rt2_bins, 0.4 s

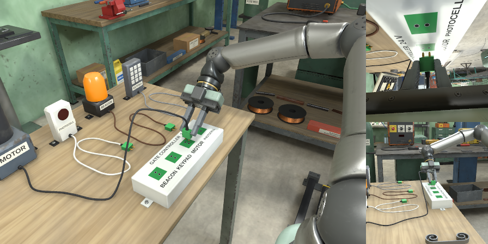R 441 -199 90, 0 77 -64, -100 -1 0, 25. Base. Camera 120 324 535, 45 -69 -56, -84 -54 -2

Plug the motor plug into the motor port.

0 128 128 118 129 128 128 254 128 128 128
